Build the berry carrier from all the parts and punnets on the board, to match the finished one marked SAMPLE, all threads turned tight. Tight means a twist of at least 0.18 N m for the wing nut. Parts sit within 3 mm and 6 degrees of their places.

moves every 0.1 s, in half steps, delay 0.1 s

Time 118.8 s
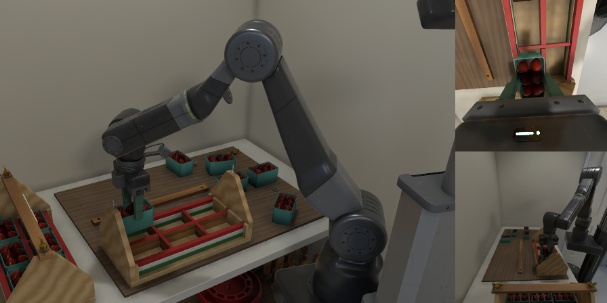C527 R451680510500600500556500417054e518564480

hold
hold
R503498503
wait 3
R501518499
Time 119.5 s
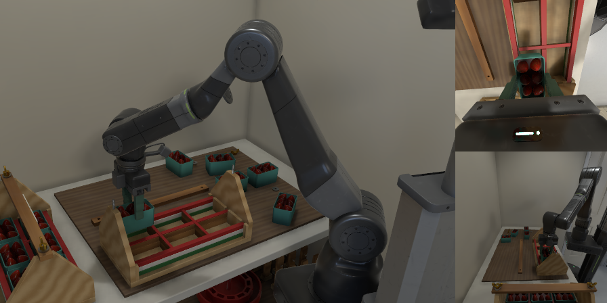C527 R451680511500600500556500417054e518564480

R501540499499502499500
R501552499
R501550499
R503540500
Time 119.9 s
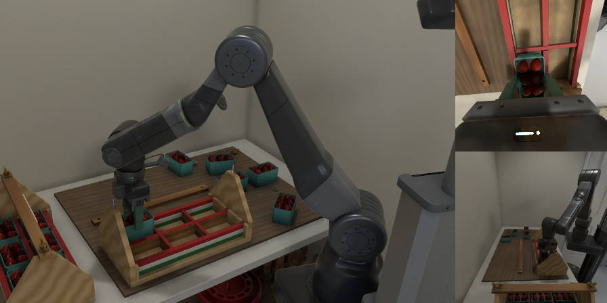C527 R451689511501600499556499417054e513567481

R503526500500500500510
R503512500500500500509
hold
R501500499
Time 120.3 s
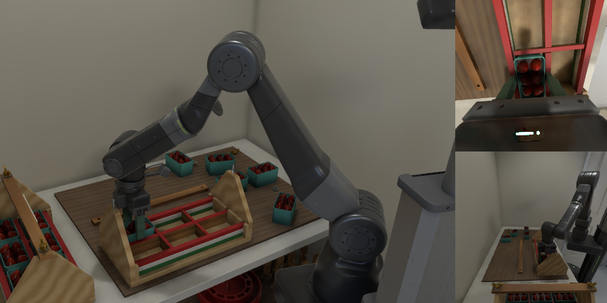C527 R451694511501600499556499417064e510570482

hold
hold
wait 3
R503474500
R504450504
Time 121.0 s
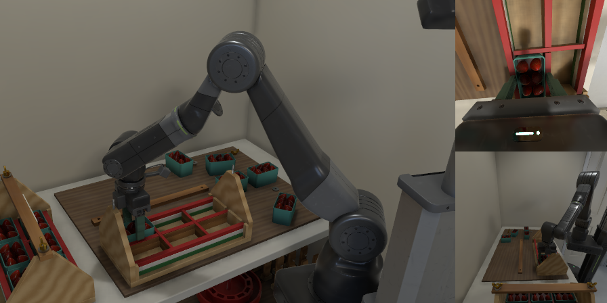C527 R451694511501600499556499417063e510570482

R517438519
R532440536500500500509
R550450555
R563462570
